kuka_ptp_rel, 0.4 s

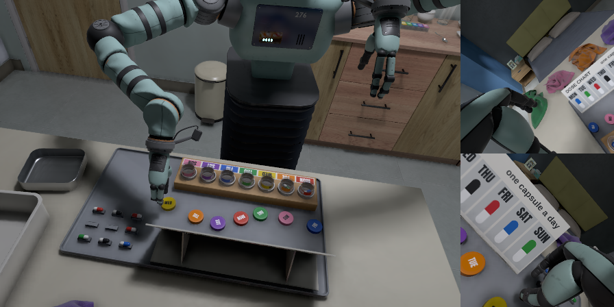R joints 56 71 -59 103 65 -70 84, 553 -311 86, 0 0 -100, 99 -14 0, 11, tips 13 22 105, 13 56 106, 5 37 62. L joints 122 65 -80 113 118 -99 107, 474 107 391, 0 0 -100, -100 0 0, 81, tips 13 10 103, 18 -89 104, 3 -90 105. Torso joints 246. Base. Camera 1042 -196 721, -71 5 -70, 0 100 7

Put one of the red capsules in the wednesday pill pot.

R: PTP_REL {A1 -2.71, A2 2.41, A3 0.90, A4 -9.20, A5 2.14, A6 10.82, A7 -13.51}
R: GRIP(11.5)
